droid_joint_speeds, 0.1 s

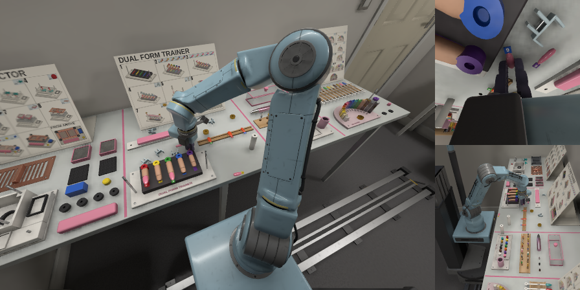R joints 41 30 72 122 -54 63 -97, 437 92 15, 0 0 -100, 74 67 0, 11. Torso joints 296. Base. Camera 13 155 502, 61 -26 -75, -38 -92 0

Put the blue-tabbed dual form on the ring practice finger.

[0.37, -0.14, 0.57, -0.21, 0.10, 0.54, -0.48, 0.88, -0.009, 0.000, 0.000, 0.00]
